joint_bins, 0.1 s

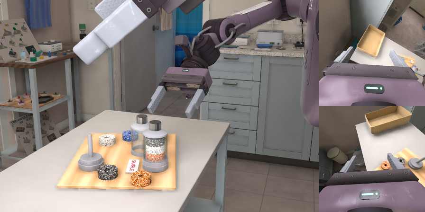R joints 99 73 -115 130 -23 13 -105, 416 -65 198, 21 81 -55, 96 -28 -6, 93. L joints 83 126 -34 140 -69 18 -35, 363 406 427, 78 5 -63, 26 -93 25, 110. Torso joints 719. Base. Camera 183 788 463, 28 -92 -28, -96 -29 0

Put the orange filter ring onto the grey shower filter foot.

130 125 126 131 129 113 141 216 129 128 127 129 129 128 128 255 129 128 128 128
